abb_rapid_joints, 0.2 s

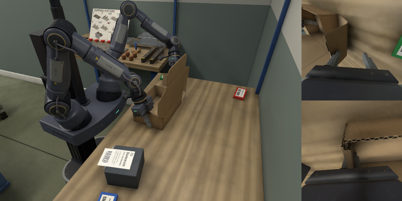R joints -43 32 -18 110 -32 34 51, 460 -47 858, 35 0 -94, 0 100 0, 9. L joints 25 13 -8 104 34 57 -46, 446 317 911, 38 -56 -73, 0 79 -61, 70. Torso joints 409. Base. Camera 805 -649 1471, -40 72 -57, 88 47 -3
T_ROB_R: MoveAbsJ [-43.3,31.9,-17.8,110.1,-32.3,34.2,51.5], vmax, fine, tool0;
T_ROB_R: g_MoveTo 9.0;
T_ROB_L: MoveAbsJ [25.2,12.7,-7.7,103.8,33.7,57.2,-45.9], vmax, fine, tool0;
T_ROB_L: g_MoveTo 70.0;
Set_torso [408.8];
Set_base [0.0,0.0,0.0];

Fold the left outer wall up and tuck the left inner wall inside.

T_ROB_R: MoveAbsJ [-44.6,32.5,-19.3,111.3,-34.2,31.4,53.7], vmax, fine, tool0;
T_ROB_R: g_MoveTo 0.0;
T_ROB_L: MoveAbsJ [22.0,9.9,-6.5,105.8,32.6,55.7,-41.2], vmax, fine, tool0;
T_ROB_L: g_MoveTo 70.3;
